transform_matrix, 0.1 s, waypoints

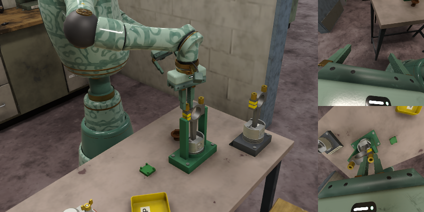R 351 -475 1032, -1 0 -100, -88 -47 1, 16. L 346 169 875, 47 -67 -57, -87 -44 -20, 110. Base. Camera 255 -1341 1555, 1 86 -52, 100 -3 -4
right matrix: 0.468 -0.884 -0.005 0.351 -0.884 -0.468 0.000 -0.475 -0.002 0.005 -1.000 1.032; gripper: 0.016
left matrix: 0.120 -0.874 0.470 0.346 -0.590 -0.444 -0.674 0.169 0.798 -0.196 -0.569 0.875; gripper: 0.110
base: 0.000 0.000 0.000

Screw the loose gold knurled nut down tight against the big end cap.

right matrix: -0.191 -0.981 -0.010 0.351 -0.982 0.191 -0.004 -0.476 0.006 0.009 -1.000 1.032; gripper: 0.000
left matrix: 0.120 -0.874 0.471 0.346 -0.590 -0.444 -0.674 0.169 0.798 -0.197 -0.569 0.875
base: 0.000 0.000 0.001
